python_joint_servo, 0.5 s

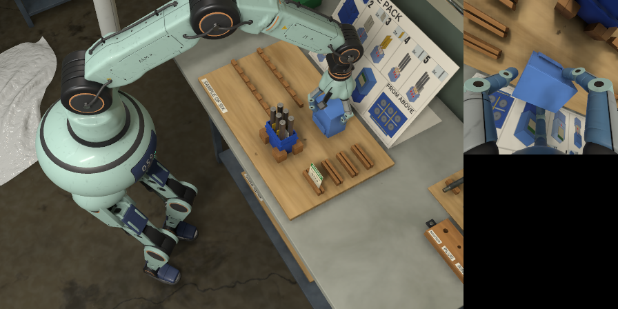R joints -26 47 74 -4 54 -108, 533 273 898, -1 -1 -100, -73 68 0, 80, tips 0 -50 147, 41 24 146, -42 24 147. Torso joints 286. Base. Camera 619 -594 2067, -22 47 -86, 94 34 -6
arm.servo_j([-0.462, 0.813, 1.291, -0.074, 0.934, -1.892])
arm.gripper.move(0.080)
arm.move_thumb(0.000, -0.050, 0.147)
arm.move_index(0.041, 0.024, 0.146)
arm.move_middle(-0.042, 0.024, 0.147)
torso.move(0.286)
base.move(0.000, 0.000, 0.000)

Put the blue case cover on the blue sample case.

arm.servo_j([-0.463, 0.813, 1.292, -0.075, 0.931, -1.891])
arm.gripper.move(0.077)
arm.move_thumb(0.000, -0.047, 0.146)
arm.move_index(0.040, 0.022, 0.146)
arm.move_middle(-0.040, 0.024, 0.147)
